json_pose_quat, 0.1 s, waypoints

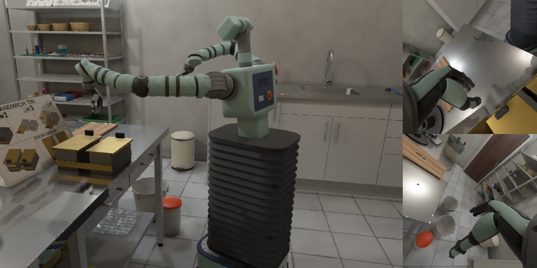R 520 -100 241, 0 0 -100, 100 0 0, 81, tips 13 -10 103, 18 89 104, 3 90 105. L 568 481 192, -13 34 -93, -34 87 36, 25, tips 13 -21 104, 17 -58 105, 4 -59 105. Base. Camera -653 1409 538, 53 -79 -29, -83 -56 2
{"right": {"position": [0.520, -0.100, 0.241], "rotation": [0.001, -0.707, -0.707, 0.001], "gripper": 0.081, "thumb": [0.013, -0.010, 0.103], "index": [0.018, 0.089, 0.104], "middle": [0.003, 0.090, 0.105]}, "left": {"position": [0.568, 0.481, 0.192], "rotation": [0.035, 0.182, -0.966, -0.181], "gripper": 0.025, "thumb": [0.013, -0.021, 0.104], "index": [0.017, -0.058, 0.105], "middle": [0.004, -0.059, 0.105]}, "base": [0.000, 0.000, 0.000]}

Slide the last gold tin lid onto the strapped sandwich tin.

{"done": true}
